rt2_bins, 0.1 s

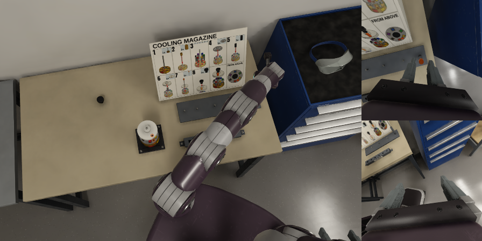R 181 -364 249, 61 30 -73, 33 -94 -10, 94. L 656 53 172, 28 6 -96, 19 -98 0, 30. Base. Camera -31 126 1396, 31 13 -94, 40 -92 0

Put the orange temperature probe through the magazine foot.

0 128 128 128 128 128 128 0 127 128 122 128 128 128 184 128 128 128
